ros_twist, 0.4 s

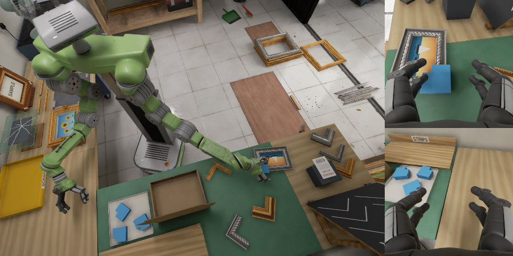R 613 -97 147, 65 49 -57, 60 -80 0, 86, tips 18 -51 146, 18 51 147, -18 51 147, -18 -51 147. L 239 879 67, -13 72 -69, 97 22 5, 88, tips 18 52 147, 18 -52 147, -18 -52 147, -18 52 147. Base. Camera 561 600 1162, -43 -15 -89, -19 98 -8

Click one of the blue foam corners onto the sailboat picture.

right_twist: {linear: {x: 0.000, y: 0.000, z: 0.000}, angular: {x: 0.00, y: 0.00, z: 0.00}}
right_gripper: {position: 0.087}
right_thumb: {thumb_x: 0.000, thumb_y: 0.000, thumb_z: 0.000}
right_index: {index_x: 0.000, index_y: 0.000, index_z: 0.000}
right_middle: {middle_x: 0.000, middle_y: 0.000, middle_z: 0.000}
right_ring: {ring_x: 0.000, ring_y: 0.000, ring_z: 0.000}
left_twist: {linear: {x: 0.055, y: 0.009, z: -0.014}, angular: {x: 0.31, y: -0.03, z: -0.06}}
left_gripper: {position: 0.088}
left_thumb: {thumb_x: 0.000, thumb_y: 0.000, thumb_z: 0.000}
left_index: {index_x: 0.000, index_y: 0.000, index_z: 0.000}
left_middle: {middle_x: 0.000, middle_y: 0.000, middle_z: 0.000}
left_ring: {ring_x: 0.000, ring_y: 0.000, ring_z: 0.000}
cmd_vel: {linear: {x: 0.000, y: 0.000}, angular: {z: 0.000}}
